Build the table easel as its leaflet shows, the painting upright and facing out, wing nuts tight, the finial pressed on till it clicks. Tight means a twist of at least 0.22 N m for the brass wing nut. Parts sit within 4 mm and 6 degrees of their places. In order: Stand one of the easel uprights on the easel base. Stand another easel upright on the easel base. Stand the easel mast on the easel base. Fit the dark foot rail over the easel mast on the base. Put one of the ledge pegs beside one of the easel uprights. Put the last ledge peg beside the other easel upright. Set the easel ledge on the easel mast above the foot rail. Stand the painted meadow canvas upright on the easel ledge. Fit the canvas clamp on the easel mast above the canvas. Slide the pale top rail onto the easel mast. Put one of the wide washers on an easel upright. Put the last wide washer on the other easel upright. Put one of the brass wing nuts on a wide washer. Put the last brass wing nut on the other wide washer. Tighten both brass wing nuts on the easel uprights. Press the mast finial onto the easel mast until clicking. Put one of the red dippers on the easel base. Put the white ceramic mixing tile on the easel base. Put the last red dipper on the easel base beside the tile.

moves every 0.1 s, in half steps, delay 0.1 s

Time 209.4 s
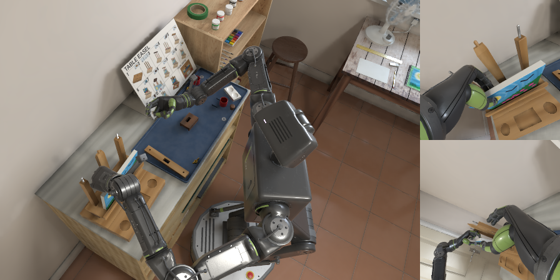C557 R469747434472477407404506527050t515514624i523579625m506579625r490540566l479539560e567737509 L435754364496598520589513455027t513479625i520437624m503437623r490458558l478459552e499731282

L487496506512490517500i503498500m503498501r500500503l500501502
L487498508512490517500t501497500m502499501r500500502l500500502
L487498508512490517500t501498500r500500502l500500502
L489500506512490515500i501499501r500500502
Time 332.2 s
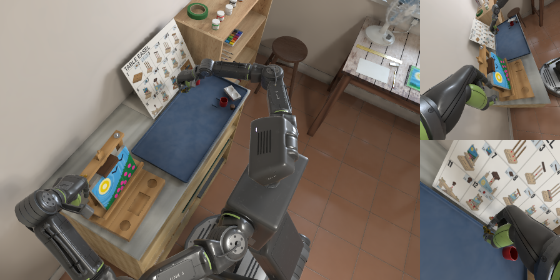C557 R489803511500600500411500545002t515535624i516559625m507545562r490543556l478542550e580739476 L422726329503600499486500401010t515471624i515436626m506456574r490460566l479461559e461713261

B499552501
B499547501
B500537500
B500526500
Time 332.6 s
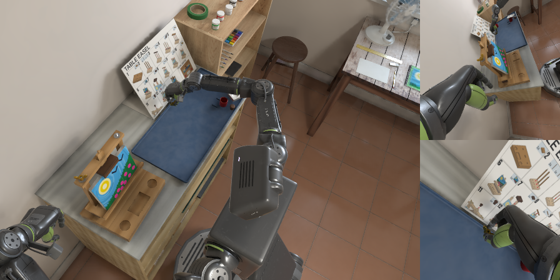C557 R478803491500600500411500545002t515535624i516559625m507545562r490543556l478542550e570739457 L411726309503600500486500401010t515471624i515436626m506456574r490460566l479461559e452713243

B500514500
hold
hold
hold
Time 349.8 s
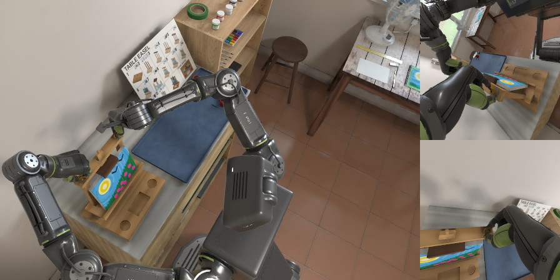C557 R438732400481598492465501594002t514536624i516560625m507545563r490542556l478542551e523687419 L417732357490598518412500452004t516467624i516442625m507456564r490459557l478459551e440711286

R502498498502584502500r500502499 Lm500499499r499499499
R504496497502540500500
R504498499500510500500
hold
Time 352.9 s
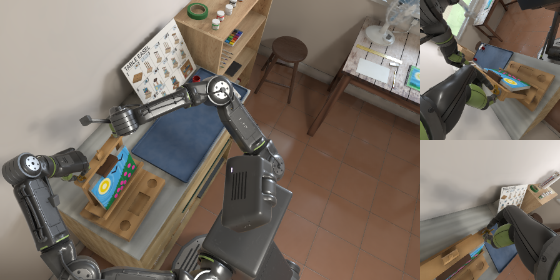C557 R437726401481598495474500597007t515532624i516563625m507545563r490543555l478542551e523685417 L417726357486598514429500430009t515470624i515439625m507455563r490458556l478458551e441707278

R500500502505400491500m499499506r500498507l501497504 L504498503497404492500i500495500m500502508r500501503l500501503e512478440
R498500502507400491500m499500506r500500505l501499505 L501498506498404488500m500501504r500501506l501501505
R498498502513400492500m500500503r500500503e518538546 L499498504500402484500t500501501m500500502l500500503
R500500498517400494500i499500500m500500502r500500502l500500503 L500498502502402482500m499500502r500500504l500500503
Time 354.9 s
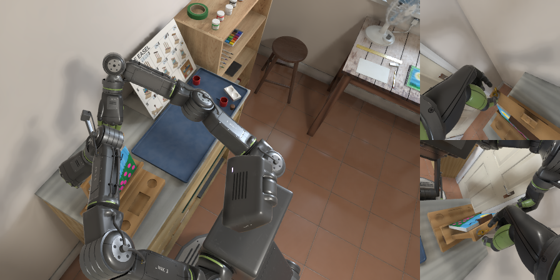C557 R438726400480598496514499401014t515526624i515568625m507543574r490540566l478539559e506709417 L417725357489598518584500555015t515474625i515432625m506456574r490460566l478461559e461678287

R504528499500504502500 L504532497500496500500
R502526500500512502500t500504500i501495500e519518534 L502530498500504500500t500494500i500504500
R502516500500526500500t500504500i501495500e527510537 L502518500498522500500t500495500i500504500
R504506499500556498500i501495500e546510555 L504508497498554498500t500495500i500504500e487510449
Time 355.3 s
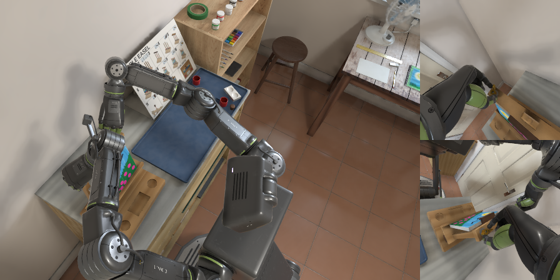C557 R437731401479598499507500400008t515530624i515563625m506543574r490540566l478539559e511713425 L417731357489598518585500553007t515468625i516436625m506456574r490460566l478461559e458679285

R506502497499584496500t500503500i500495500 L503500496496584499500t500495500i500505500e478520422
R503498496497598494500t501502500i500497499 L504496497494598499500t499496499i500504499
R502498498493604493500t502506498i501493497m500500498r500500499l501500499 L502498500490602499500t499492497i501508497m500500498r500500498l501500498
R500498500489606491500t503512496i502489496m500500497r500500497l501500497e545466518 L500498500486604502500t500488495i502513495m500500497r500500497e473548445
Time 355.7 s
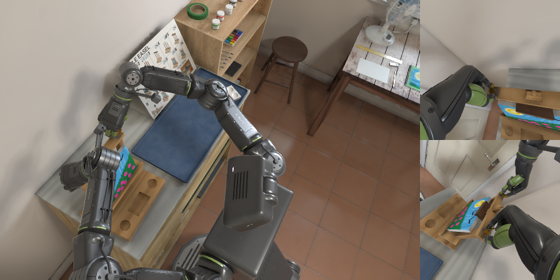C557 R438732401486599509447500415005t514532624i516560626m506543574r490540566l478540559e523711436 L418732357501599516600500493003t516465625i515438626m506456574r490460566l478461559e453686269

R500496500487604490500t503512496i502489496m500500497 L500498502485604506500m500500497r500500497l501499497
R502496500483604492500m500500497r500500497l501500497 L504496501485602510500t500488496i502513496m500500497r500500497
R502496500479602497500i501489496m500500497r500500497e515456488 L504496499488600514500i502512496m500500497r500500497l501500498e476544489
R502496500478602499500m500500497l500500498 L506496499490600517500m500500497r500500497l500500498
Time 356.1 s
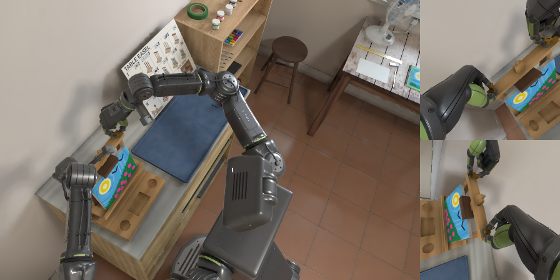C557 R438732401499600504402500479003t514533624i516559625m507544570r490540562l479540556e529701435 L417732356503600502566500425002t516464624i515439625m506456570r490460562l479460556e448696263

R504496499478604501500t503511497m500500497r500500497l500500498 L506496499492604519500
R506496499481604507500e494456467 L506498497496604519500t499490497i502511497m500500497r500499497l500500498e476542517
R506496499483606510500m500500497r500501497l500501498 L504498497498604518500t498494498i501507498m500500497l500499498
R506496497487606510500 L503498496502604516500t498495499i501506499m500500497r500499498
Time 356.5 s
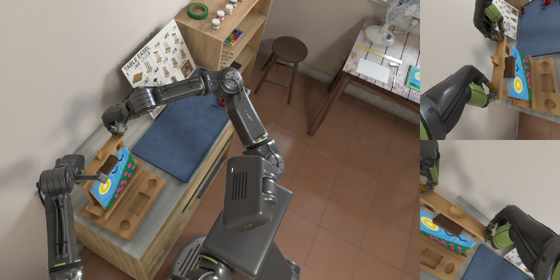C557 R438732401493599490416499554003t514534624i516559625m507544567r490540559l479540554e529692429 L417732356489599501494500400002t516464624i516439625m507456567r490459559l479460553e443705266

R504496497491606509500m500500497l500501498e455464431 L504498497506606513500r500499499e481532557
R502496500495606507500r499501499 L502498498505604509500
R502496498499602504500 L502498498503600506500m500500501r500499500
R502496498500570502500m500501499r500501499l500501499 L502498500500570502500
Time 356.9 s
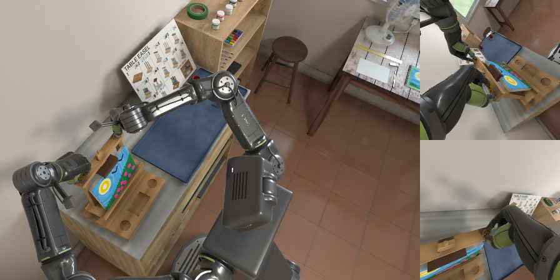C557 R437732401480598496480500598003t514533624i516558625m507544564r490541557l478541551e518687413 L417732356487598515425500434003t515465625i515439626m507456565r490458558l478459552e440711281

R504496499500528502500 L504498501500528500500t499493498i501507498l500500501
Rt503508498i501493498m500501499r500501499 Lt500494498i501505498
Rt503504499i500497499
Rm500500501r500500501l501499501 Lr500500501
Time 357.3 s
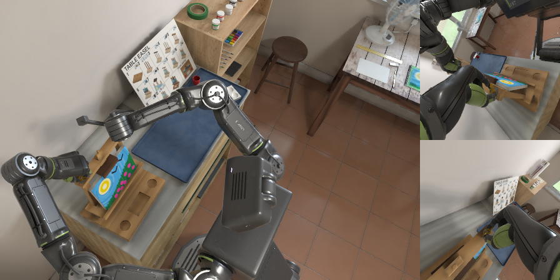C557 R437732401478598501502500600004t514533624i516559625m507545563r490542556l478542551e516687410 L417732357491598519412501452003t515465625i516439625m507456566r490458558l478459553e440711285

Rm500499502r500500502l501499502
hold
hold
R504496499
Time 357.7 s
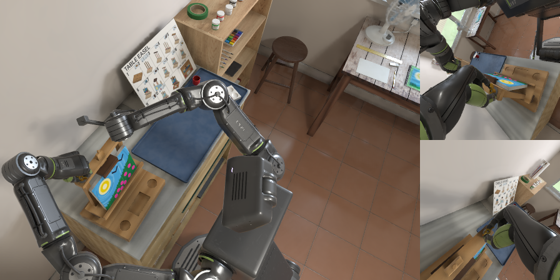C557 R437732401479598500502500600004t514533624i516560625m507544565r490542558l479541553e516687410 L417732357490598518412500452003t515465624i516439625m507456566r490458559l478459553e440711285

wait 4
Rm500500501r500500501l500500501
R504496499500498500500t502503499i500497499 L504496499500498500500t499496499i500504499
R504496499500490500500t501501500i500499500r500500499l500500499 L506496501500490500500t500499500i500501500
R504492501500480500500t500499500i500501500m500500499r500500499l500500499e514494512 L506490501500480502500t500501500i500499500e502490482
R504472501500472500500t500496500i500503500 L506470501500470502500t500503500i500496500e505478479
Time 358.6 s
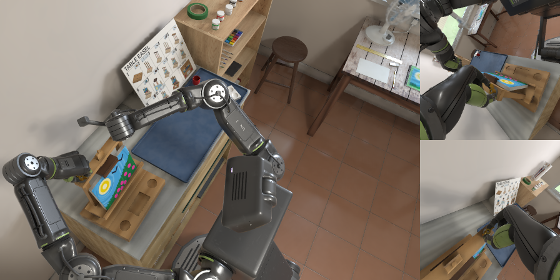C557 R437731401479598499494500600005t514532624i516561625m507544565r490542558l478541552e518686412 L417731357489598517416500445004t515466625i516438625m507456566r490458559l478459553e440710282

R504456503500460498500t500494500i500506500m499500500l500500501 L506456501500460500500t500506500i500494500e507476479
R503470504499434496500i499506500m500499505r500499504l501498502 L506470501497436496500t500508500m500501503r500502503l501501502e507480459
R501490504501410494500m500500504l501498503 L504490503495412495500m500502504r500501505l500501504e509480442
R500498502505400491500i500502500m500500503l501498503 L503498506495404493500m500501504r500501505l500500503e513476446
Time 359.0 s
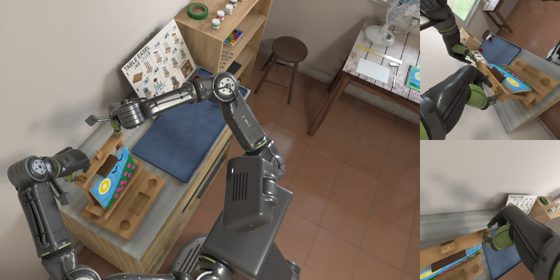C557 R437725401485598491448500585013t514527624i515567625m507543568r490541561l479539554e525687421 L417726356484598508451500413014t515473625i516432625m507457568r490459562l478460555e442705272

R500500500509400491500t501499500i500501500m500500502r500500502l500500502 L501498506498402488500m500501503r500500504l500500503
R500500500513398492500r500500502l500500502 L501498504500402484500m500500502e522464469
R500498498517398494500m500500502l500500502 L500498500502402484500i499500500m500500502
R501496496520400497500m500500502r500500502e497538525 L500496498506402483500m500500502l500501501
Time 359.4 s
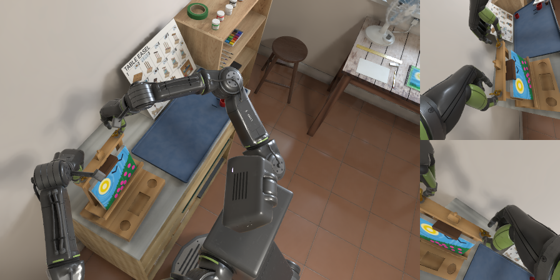C557 R437726401499600494403500525014t515526624i515568625m507543570r490541563l479539557e529696431 L417726357494600498523500403015t515474625i515432625m507458572r490459566l478460558e447697265

R503498496522398501500m499500502l500500502 L500496498510402483500m500499502
R503498496521398505500m499500502r500500502 L500498498514402484500
R506500497519398508500m500500502 L500498498514400486500m499499501l501500501e528456512
R506500499517400510500m500500502r500499501 L501498496515402490500
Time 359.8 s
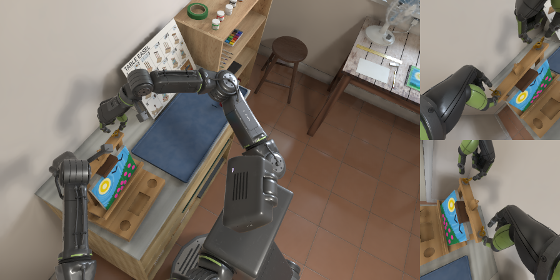C557 R437726400495600508413499450014t515526624i515568625m506543573r490541565l479539559e526704435 L417726357505600507583500444015t515474625i515432625m507457573r490459566l478461559e452688265

R506500499513400510500m500501502e464532489 L503496496515402494500e533452536
R506500501509398509500 L504498497514402498500m500500501
R506498501505402509500 L506498497510406501500
R504498501501418506500 L504498499506420501500e527470569
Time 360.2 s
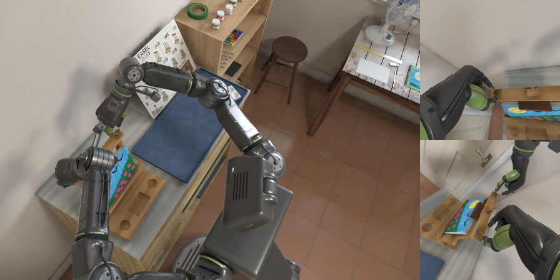C557 R438726401481598505471499404015t515526624i515568625m506544574r490540566l479539559e516711430 L417726356497598518599500514015t515475625i515432625m506457574r490459566l479461560e459679275

R502498502500432502500 L504498499504432501500
R500498500502440502500 L504496499502442502500
R502498498502458502500 L504498497502462502500
L504498497500486500500
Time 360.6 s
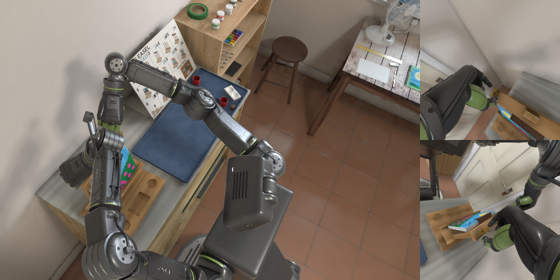C557 R437726401479598496515499401015t515526624i515568625m506544574r490540566l479539559e506709417 L417726357488598518584500554015t515475625i515432625m506457574r490459566l479461560e463676287

hold
L504498499500500500500
hold
R504500499t500502500i500497500 Lt500495500i500504500
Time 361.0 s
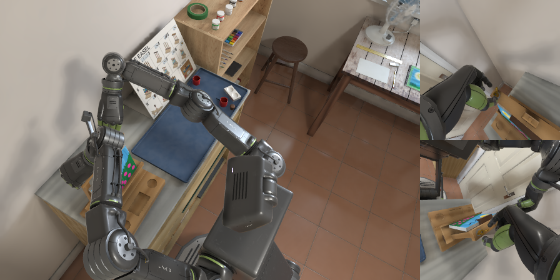C557 R438726401479598496516499401015t515526624i515568625m506544574r490540566l479539559e506708416 L417726357488598517584500555015t515475625i515432625m506457574r490459566l479461560e463676287

R502514498t500504500i500495500 L502512502500496500500t500494500i500505500
R501532496500504500500 L504526501500490500500t500494500i500506500
R504532497500512500500t500503500i500495500e519524538 L504528501500498500500t500495500i501506500e497504508
R506522499500520500500t500503500i501495500e523516539 L504520501500516500500t500495500i501506500
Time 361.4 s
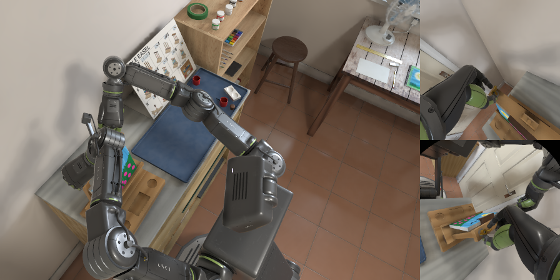C557 R437731400480598497512500401008t515530624i515563625m506544574r490540566l479539559e508712421 L417730357488598517582500557005t515468625i515438626m506457574r490459566l479461560e462676289

R506508497500548500500i501495500e541514553 L504508499498548500500t500495500i501506500
R503502496500580498500t500503500i501495500e561508565 L504502497498580498500t500497499i500503499
R503500496497598494500t501501500i500497499 L501500496494596497500t500493497i501508497m500500498r500500499l500500499
R500498498495604493500t502508498i501491497m500500498r500500498l500501499 L502500498490604497500t500488496i502513495m500500497r500500497l500500497
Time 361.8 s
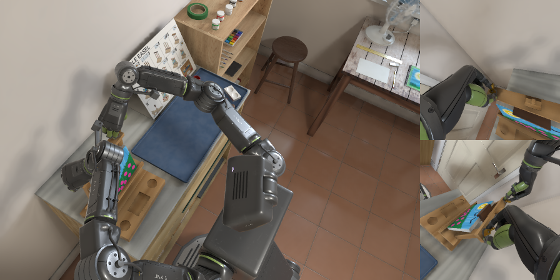C557 R438732401483598508460500408005t514531624i516559626m506544575r490540566l479539559e520713434 L418732357498598518600500508003t516466625i515439626m506457574r490459566l479461560e457680274

R498498500491604491500t502513496i502487495m500500497r500500497l501500497e545468520 L502500502488604502500t499488496i502515495m500500497e468550438
R500498500487602492500m500500497l501501497 L502498502487600506500m500500497r500500497l501500497
R502498500483602492500m500500497r500500497 L504498501485600510500i502514495m500500497r500500497
R502498502481602494500m500500497r500500497l501500498e517456490 L504498501485600512500m500500497l501499498e470548486
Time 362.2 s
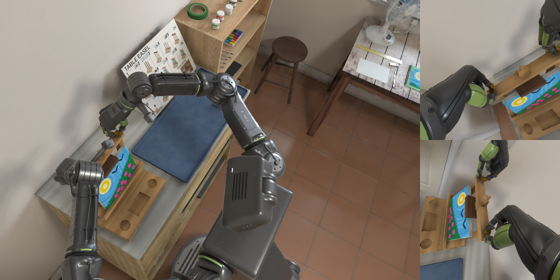C557 R438733401497600506407499463003t513533624i517557625m506544571r491540563l479540556e528706437 L418732357504600506577501436002t516465624i515440626m506456570r491459562l479461556e451691264

R504496501479602497500m500500497l500500498 L506498501486602514500m500500497r499500497l500500498
R504498499478604501500t504512497m500500497r500500497l500500498 L508498499490604517500
R504498499478606505500e494456469 L508498497494606519500m500500497r500499497l500500498e473548512
R506496497483606508500t504511497m500500497r499501497l500501498 L506498497498606518500e477542521
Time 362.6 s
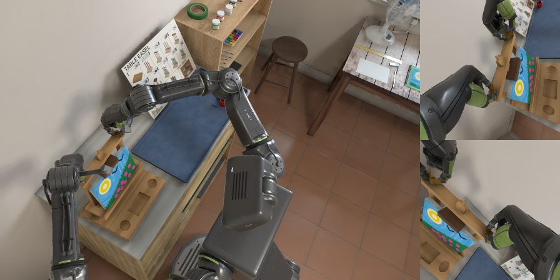C557 R437733401496600492408500540003t513533624i517558625m506544567r491540559l479540554e529696432 L417732357491600499510500400002t515465624i516440625m506456567r490459559l479460554e445701264

R508498497487606510500 L506498497502604516500m500500497r500499498l500499498
R506498497489606509500i501488496m500500497l500501498 L504498497504606514500
R502498498493606507500e446476426 L504498499505604509500e483526573
R502498498497608504500m500501498r500501499l500501499 L504498499503606504500m500499498r500499499l500499499
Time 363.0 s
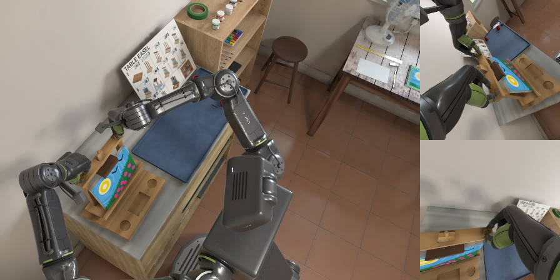C557 R437733401482598493465500594003t513533624i516558625m506544564r490541557l478541552e522688420 L417732357485598512436500423002t515466624i516441625m506456564r490459557l479459552e440709274

R504496497500584502500 L504496499502582502500
R504496497500540502500 L504496501502540502500
Rt504512497r500502499
hold
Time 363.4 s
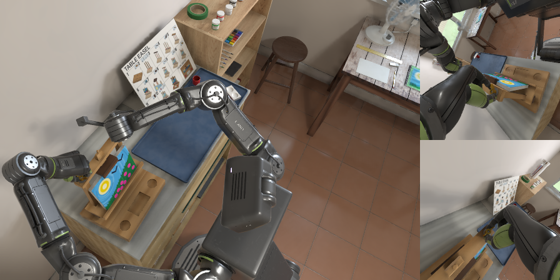C557 R437732401478598500502500600003t513533624i516558625m506545563r490542556l478542551e516688411 L417732357490598519412501452003t515466624i516441625m506455563r490458556l478459551e440710284

hold
hold
hold
hold
R504498499500500500500
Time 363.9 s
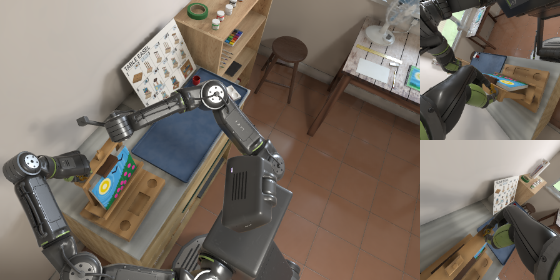C557 R437732401479598500502500600003t513534624i516558625m506545563r490543556l478542551e515688411 L417732357490598519412500452003t515466624i516442625m506455563r490458556l478459551e440710284

R504498499500494500500t503507498i501492497 L504496501500496500500t500492498i501507498
R502496500500478500500t500501500i500499500 L504496499500488500500t500499500i500501500
R502486502500466500500t500498500i500502500e521494523 L504488499500478500500t500502500i500498500
R504466501500464500500t500496500i500503500e527488521 L504468501500470500500t500503500i499496500
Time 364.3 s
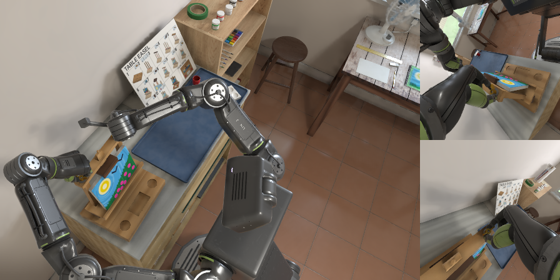C557 R437732401479598497487500599005t513532624i516560626m506545563r490543556l478542551e518687414 L417731357489598517417500444006t515468625i516440625m506455563r490458556l478459551e440710282

R504458501500454498500t500492500i499508500m500500502r500499501l500499501e530494526 L506458501498456500500t500507500i499492500m500500502r500501501l500501501e511472474
R502474502501428494500t501494500i499508500m500501504r500499502l500500503e537510548 L506474501496430499500t500506500r500503503l501502503e512474450
R503492504505408491500t501497500m500499505r500498506l500499504e536526562 L504492503495410495500m500501507r500501506l501502505e512478440
R501500504507402491500m500498507r500499504l501497504e530536561 L501498506497404490500m500501504r500501505e515474448
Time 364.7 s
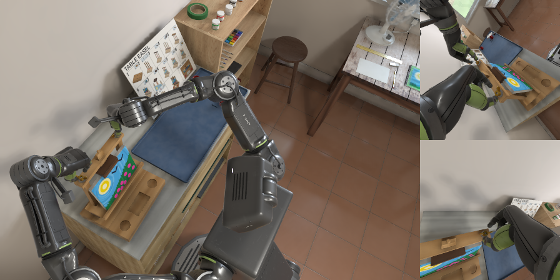C557 R437726400487599490440500580016t514526624i515568626m506545567r490542559l478541554e526688423 L418726357484598507454499411015t515474625i515433625m507456566r490460559l479461554e442704272

R498500502511400491500t501500500r500499507l501498504 L499498506498402488500m500501507
R500498498515402494500i500499500m500499504l501499504 L500498502500404486500m500500505r500500502l500500502
R501498496518400496500m500500502r500499503e504540530 L500498500504402483500m500500505r500500502e526460480
R503498496520402497500m500500502r500500501 L500496498508404481500l500500502
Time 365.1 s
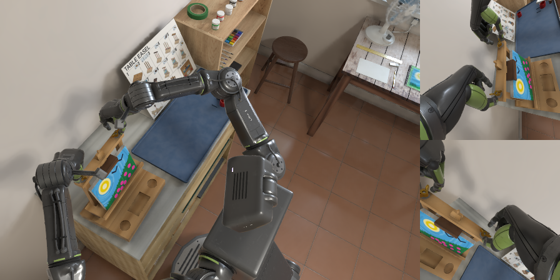C557 R437726400499600496401500517015t515526624i515568626m507543573r490540565l479539559e528697432 L417726357494600498525500403015t515475625i515432625m507457573r491460563l479461557e447696265

R504498497520400501500 L500496498510402483500r500500502l500500502e528454498
R504498497521400505500 L500498498512402484500
R506500499519400510500 L502498498515404488500r500500502e532452516
R506500499515400510500 L501498496515402490500
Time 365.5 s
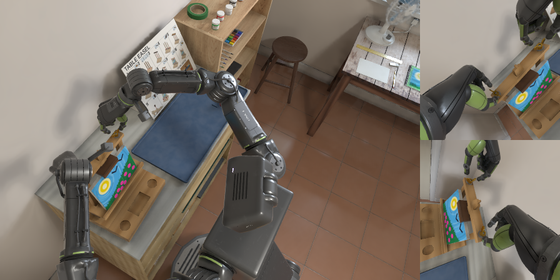C557 R437726400493599509417499444015t515526624i515568626m507543574r490540566l479539559e525706435 L417726357504600507584500445015t515475625i515432625m507457574r491460565l478461559e454686266

R506498499511400511500 L503496496515402494500
R506498501507400509500e454522472 L504498497514402498500e536454556
R504500501503406508500 L504498497510408501500
R502500502501422504500 L506496499506424501500
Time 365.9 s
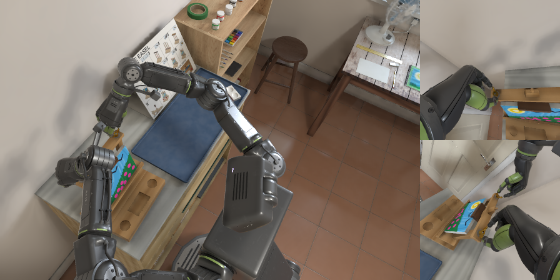C557 R438726400481598504476499403015t515526624i515568626m507543574r490540566l479539559e515711429 L417726357497598519599500515015t515475625i515432625m507457574r491460566l478461559e461676276

R502500502502432502500 L506498499504434501500
R502498500502442502500 L504498499502444502500e504502558
R504498497502466502500 L504498497500468502500
R504498497502490500500 L504500497500490500500
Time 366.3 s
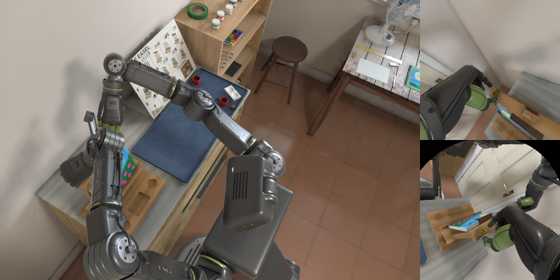C557 R437727400479598496517499401015t515526624i515568626m507543574r490540566l479539559e506709416 L417726357489598518586501552015t515475625i515432625m507457574r491460566l478461559e463675287

L504498499
hold
hold
hold
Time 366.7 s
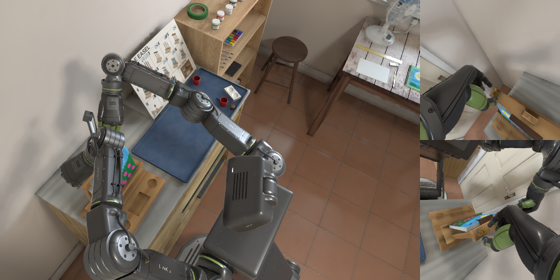C557 R438726401480598496517500402015t515526624i515568626m507543574r490540566l479539559e506709416 L418726357489598518585500552015t515475625i515432625m507457574r491460566l478461559e463675287

L500500500
hold
L502498498
hold
hold
